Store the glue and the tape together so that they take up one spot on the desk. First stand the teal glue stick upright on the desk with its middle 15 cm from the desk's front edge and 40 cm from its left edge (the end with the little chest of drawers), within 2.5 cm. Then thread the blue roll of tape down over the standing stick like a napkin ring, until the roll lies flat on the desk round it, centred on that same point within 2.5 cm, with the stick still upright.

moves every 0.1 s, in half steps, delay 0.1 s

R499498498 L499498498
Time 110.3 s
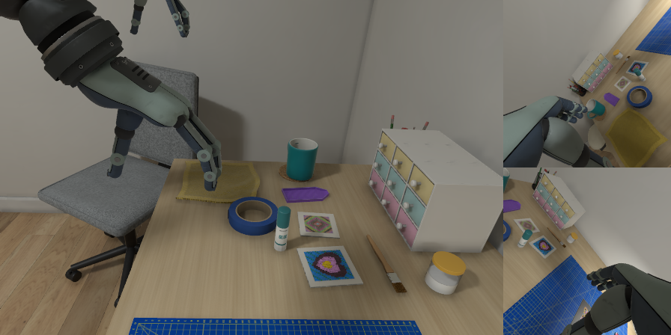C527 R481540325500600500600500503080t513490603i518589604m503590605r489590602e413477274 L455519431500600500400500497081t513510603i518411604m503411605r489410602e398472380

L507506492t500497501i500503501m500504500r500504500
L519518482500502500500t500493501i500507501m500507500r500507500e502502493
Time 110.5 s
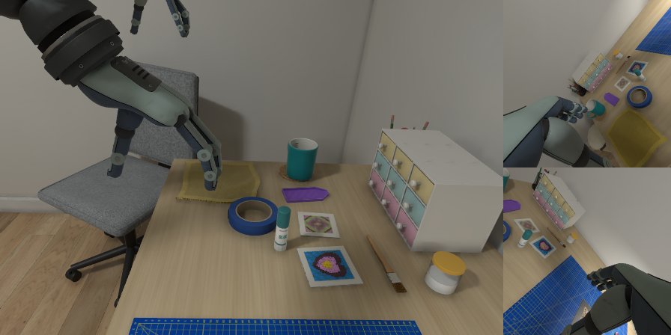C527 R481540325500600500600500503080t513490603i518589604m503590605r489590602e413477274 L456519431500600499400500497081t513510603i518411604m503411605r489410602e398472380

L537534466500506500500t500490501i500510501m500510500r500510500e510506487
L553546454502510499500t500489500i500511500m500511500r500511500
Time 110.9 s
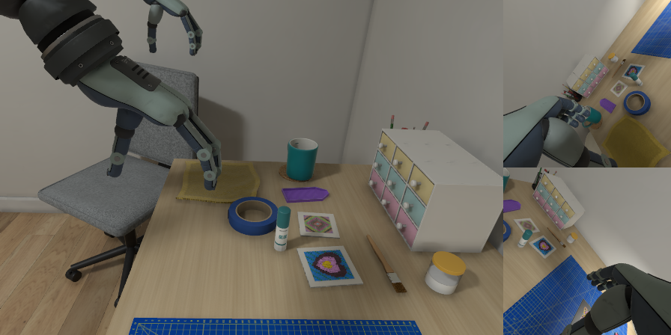C527 R481540325500600500600500503080t513490603i518589604m503590605r489590602e413477274 L467530421500600500400500504061t513498604i518424605m503424605r490423602e404475376

L568560444500514500500t500488500i500507500m500504500r500506500
L566560445502514499500t500498500i500501500r500501500
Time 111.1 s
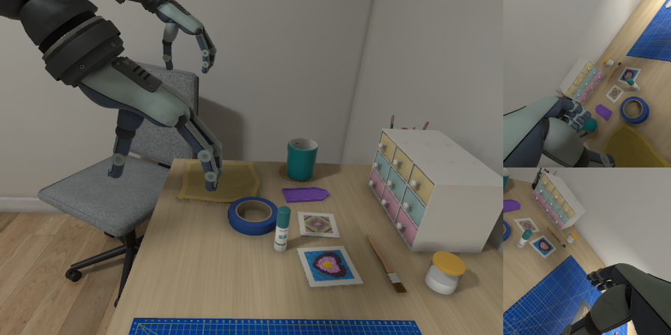C527 R481540325499600500600501503080t513490603i518589604m503590605r489590602e413477274 L473535417499600500400499508059t513497605i518425606m503425605r490426602e406476374

L566560445500514497500t500496500i500504500m500505500r500503500e541528493
R496498498 L568558444499516498500t500498500i500502500m500501500r500502500e537526502
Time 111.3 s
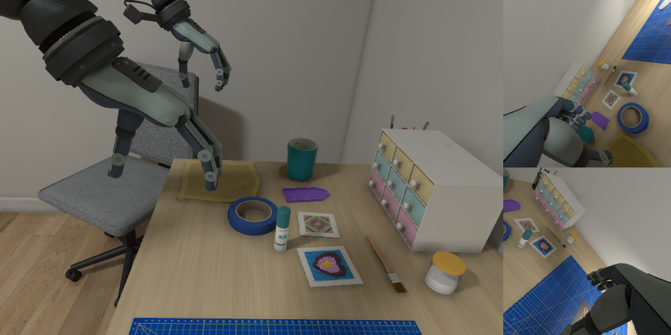C527 R481540325500600500600500503080t513490603i518589604m503590605r489590602e413477274 L481542411500600500401500513052t513492605i518428606m503427605r490428602e411480373

L566558445500516500500t501483498i500510499m500505499e534524511
L566560445500514500500t499500500i500501500m500502500e529520518
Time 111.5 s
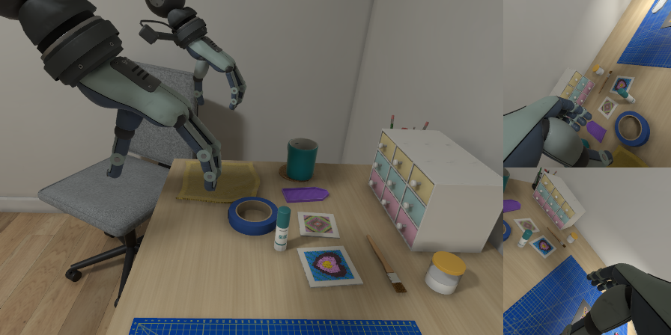C527 R481540325500600500600500503080t513490603i518589604m503590605r489590602e412477274 L490550403499600500402499521046t513489605i518431605m503428605r490429602e417484373

L566560445500512497500t500495500i500504500m500504500e535526518
L566558445500512497500t499508500i500496500m500500501
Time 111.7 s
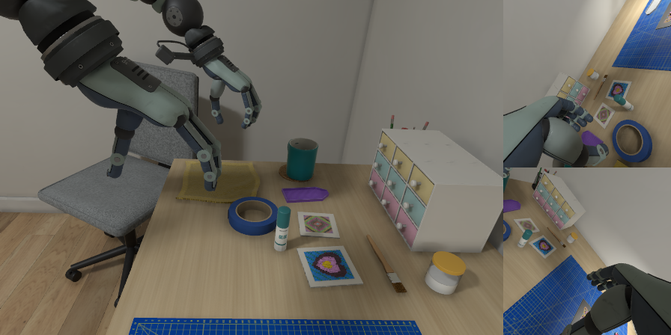C527 R481540325500600500600500503080t513490603i518589604m503590605r489590602e412477274 L496556398499600500403499524040t513485604i518433605m503431605r490430602e418484375

L568558444502510499500t500505500
L569560446500506500500m500499500
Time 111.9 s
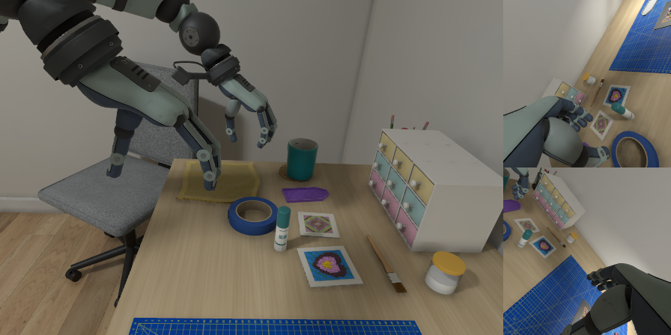C527 R481540325500600500600500503080t513490603i518589604m503590605r489590602e412477274 L506564391500600500404500529045t512489604i518431605m503431606r490430602e425491376

L565562446500504500500
L558562451
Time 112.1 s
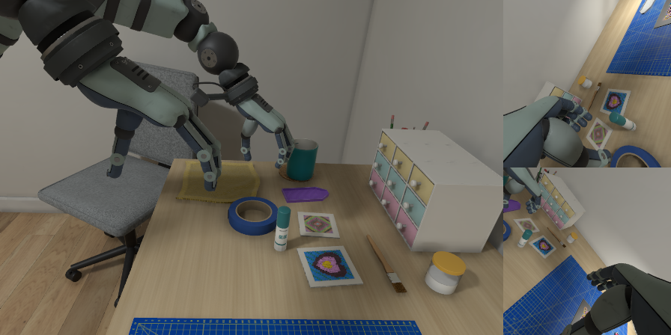C527 R481540325500600500600500503080t513490603i518589604m503590605r489590602e412477274 L512569386499600500405499531047t512491605i518430605m503431606r490430602e428495376

L544554463
L527542476
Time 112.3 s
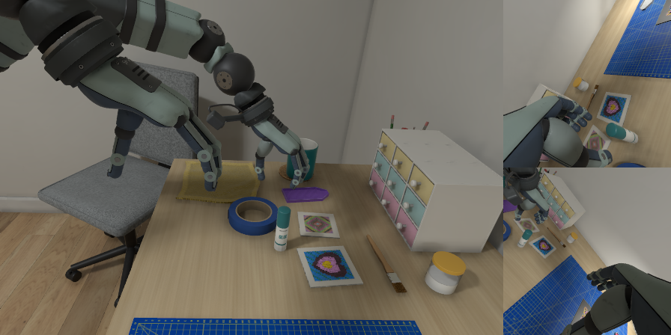C527 R481540325500600500600500503080t513490603i518589604m503590605r489590602e412477274 L518576381499600500405499531048t513491605i518430605m503430605r490430602e433501376

L513524487
L503508495
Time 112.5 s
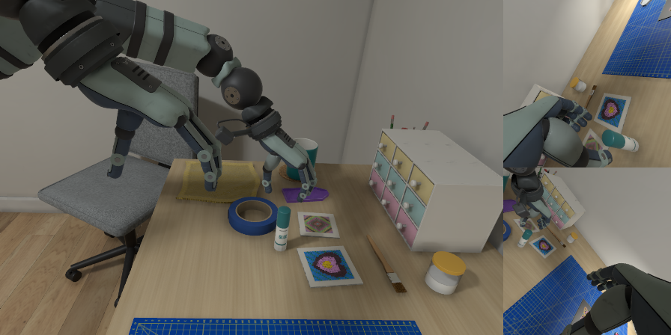C527 R481540325499600500600501503080t513490603i518589604m503590605r489590602e412477274 L521580379499600500405499531048t513491605i518430605m503430605r490430602e435506376

hold
hold
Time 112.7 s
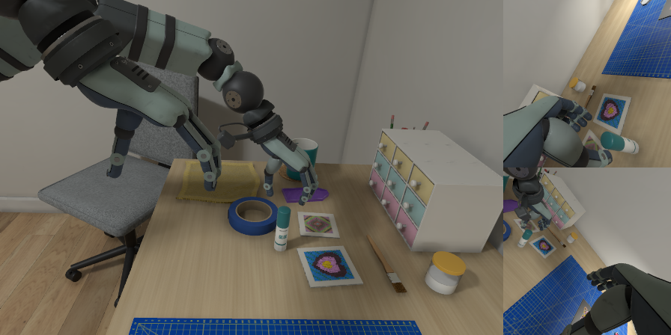C527 R481540325500600500600500503080t513490603i518589604m503590605r489590602e412477274 L521581379500600500405500531048t513491605i518430605m503430605r490430602e436507376

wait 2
L497496500
L496496501
hold
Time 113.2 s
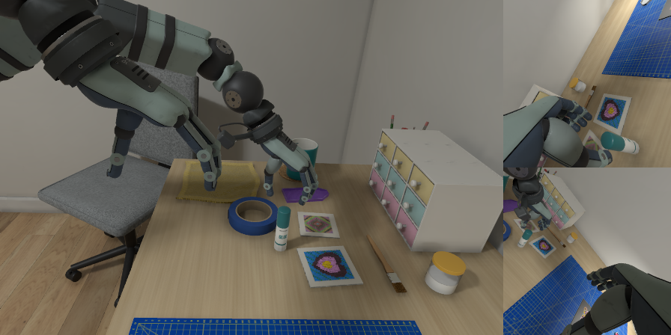C527 R481540325500600500600500503080t513490603i518589604m503590605r489590602e412477274 L521581379500600500405500531048t513491605i518430605m503430605r490430602e436506376

hold
L497500500t500499500i500501500
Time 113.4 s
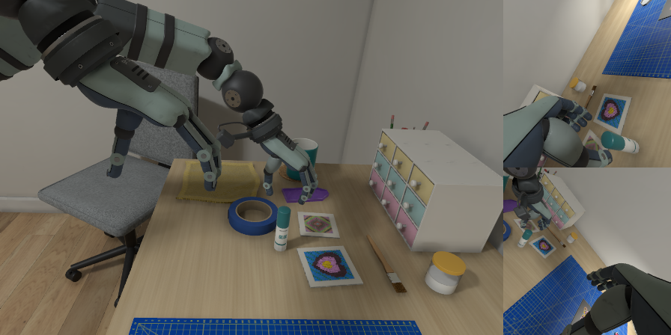C527 R481540325500600500600500503080t513490603i518589604m503590605r489590602e412477274 L521581379500600500405500531048t513491605i518430605m503430605r490430602e436506376

L498512497t500496500i500504500m500504500r500504500
L498528497t500495500i500505500m500505500r500505500
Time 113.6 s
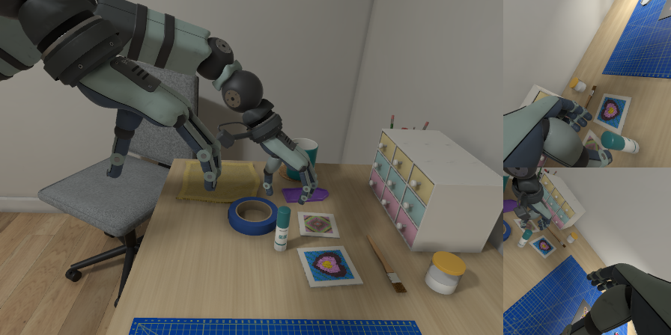C527 R481540325500600500600500503080t513490603i518589604m503590605r489590602e412477274 L521581379500600500405500531048t513491605i518431605m503430605r490430602e436506376

L498538497t500495500i500505500m500505500r500505500
L498544497t500496500i500505500m500505500r500505500
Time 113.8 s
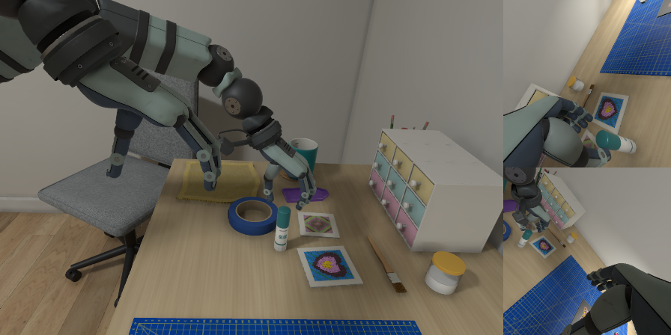C527 R481540325500600500600500503080t513490603i518589604m503590605r489590602e412477274 L521586378500600500405500531040t513487605i518435605m504435605r490434602e437509375

L498540497t500496500i500505500m500505500r500505500
L497530500t500496500i500505500m500505500r500505500
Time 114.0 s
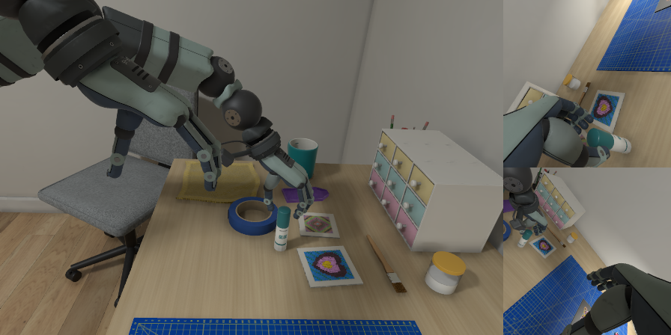C527 R481540325499600500600501503080t513490603i518589604m503590605r489590602e412477274 L521591378499600500405499531035t513485605i518437605m504437605r490437602e438512375

L497514500t500496500i500505500m500505500r500505500
Lt500496500i500505500m500505500r500505500
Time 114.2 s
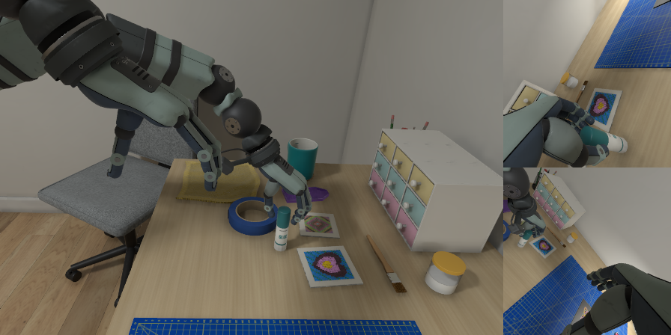C527 R481540325499600500600501503080t513490603i518589604m503590605r489590602e412477274 L521593378500600500405500531030t513483605i518440605m504440605r490440602e439513375

Lt500496500i500505500m500505500r500505500
Lt500495500i500505500m500505500r500505500
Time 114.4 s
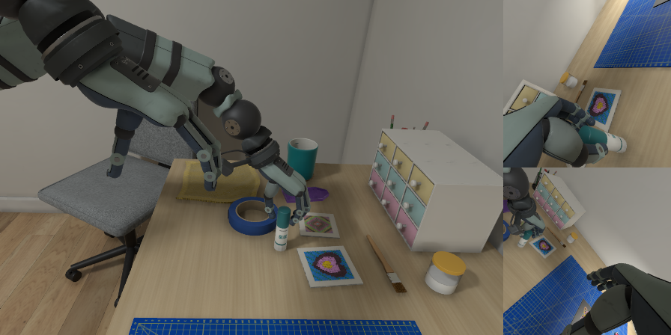C527 R481540325500600500600500503080t513490603i518589604m503590605r489590602e412477274 L521593378500600500405500531025t513481605i518443605m504443605r490443602e439513375

Lt500495500i500505500m500505500r500505500
Lt500495500i500505500m500505500r500505500
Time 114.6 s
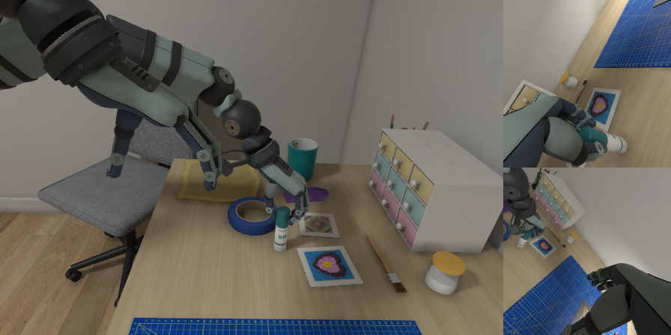C527 R481540325500600500600500503080t513490603i518589604m503590605r489590602e412477274 L521593378500600500405500531021t513479605i518446605m504445606r490445602e439513375

Lt499500500i500505500m500500499r500505500
Li500505500m500500499r500505500
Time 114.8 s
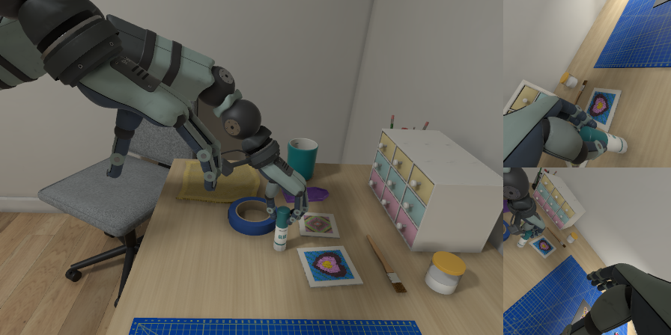C527 R481540325500600500600500503080t513490603i518589604m503590605r489590602e412477274 L521593378500600500405500531019t513478605i518448605m503446606r490448602e439513375

Lt500494499i500501500m500503499r500505500
Lt501488497i500502499m500505499
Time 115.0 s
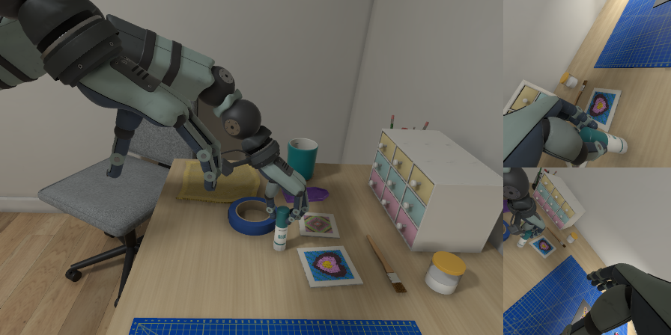C527 R481540325500600500600500503080t513490603i518589604m503590605r489590602e412477274 L521593378500600500405500531020t512480605i518450606m503445605r490451602e439513375

L497498500t501489498i500501499m500504500
L493488501i500503499m500504499
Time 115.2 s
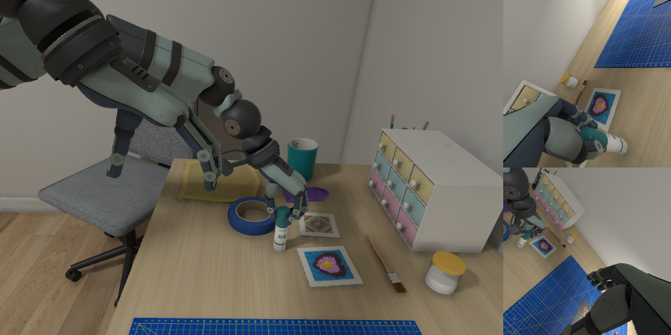C527 R481540325500600500600500503080t513490603i518589604m503590605r489590602e412477274 L521593378500600500405500531017t513477605i518449606m503446606r490453602e439513375

L486478498t501490497i500505498m500505498
L473472495m500506497e485468494
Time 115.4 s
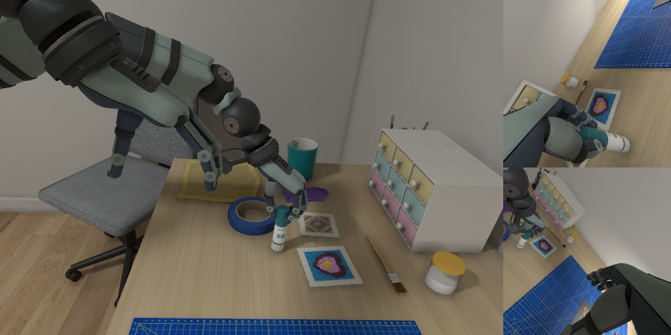C527 R481540325499600500600501503080t513490603i518589604m503590605r489590602e412477274 L520592378500600500405500531017t513477605i518448606m503445606r490453602e438512375

L461472492e478456495
L449478490e471452495
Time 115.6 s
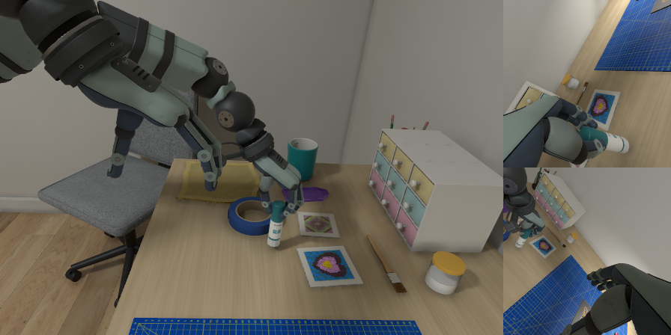C527 R481540325499600500600501503080t513490603i518589604m503590605r489590602e412477274 L517589378500600500405500531017t513477604i518449605m503446606r490453602e436508374

L439488490t500490498e468450498
L429494487e464448500
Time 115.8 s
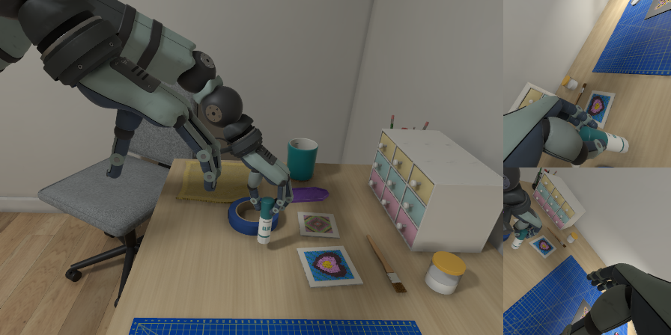C527 R481540325499600500600501503080t513490603i518589604m503590605r489590602e412477274 L509587376500600500405500531017t513477604i518449605m503446605r490453602e431499373

L422498485e462450504
L426506487e469460512
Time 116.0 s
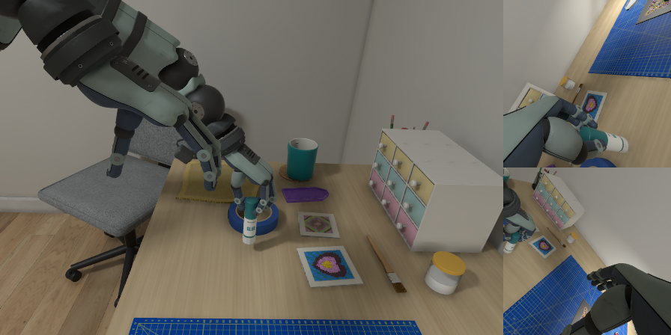C527 R481540325499600500600501503080t513490603i518589604m503590605r489590602e412477274 L503587375500600500405500531017t513477605i518449605m503446605r490453602e429496373

L439512490e480472520
L458520492e494488512
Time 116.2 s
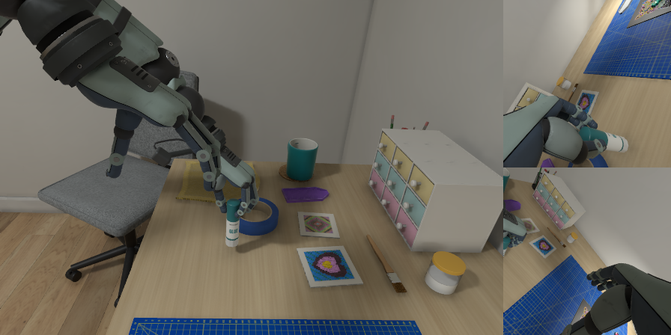C527 R481540325500600500600500503080t513490603i518589604m503590605r489590602e412477274 L494588373500600501405500531017t513477605i518449605m503446605r490453602e424489375

L473522495
L486514498
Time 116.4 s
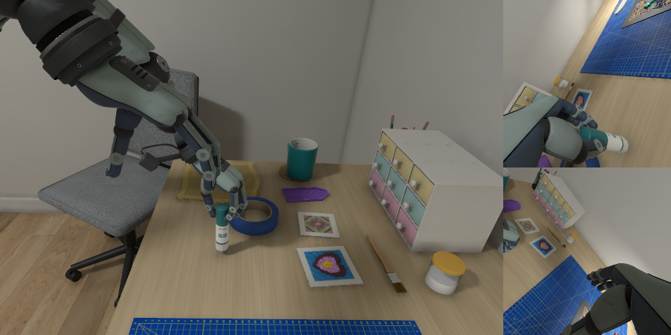C527 R481540325500600500600500503080t513490603i518589604m503590605r489590602e413477274 L491591373500600500405500531017t513477605i518449605m503446605r490453602e424489375

hold
L497498500
